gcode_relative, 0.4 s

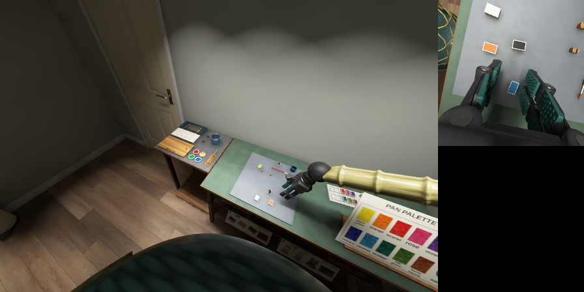R 637 -157 97, 3 28 -96, 99 -14 0, 42. Camera 126 31 824, 67 27 -69, 38 -93 0

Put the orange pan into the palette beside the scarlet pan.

G91 G1 X-38.6 Y54.3 Z-22.3 A-0.4 B-0.2 C-1.6 S42.2
